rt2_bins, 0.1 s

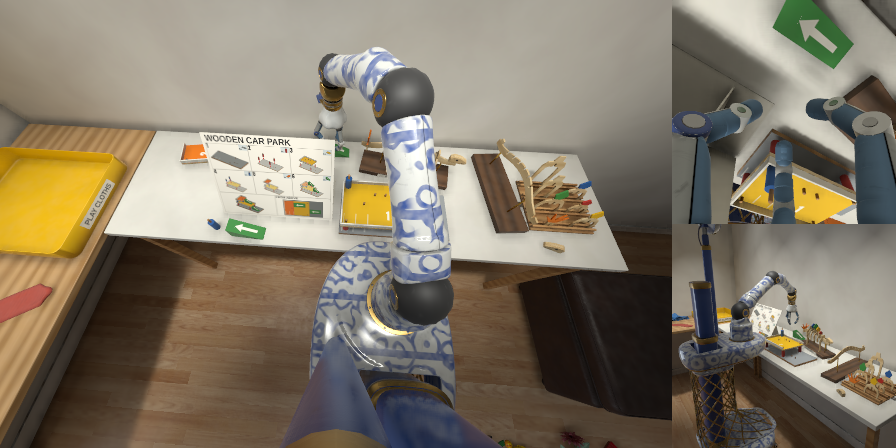R 602 209 153, -1 0 -100, 6 -100 0, 46, tips 0 -31 146, 27 16 147, -27 15 147. Base. Camera -1 155 785, 40 3 -92, 7 -100 0

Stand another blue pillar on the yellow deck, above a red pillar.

0 128 128 127 128 128 129 173 128 128 128 128 128 128 128 128 128 128 128 128
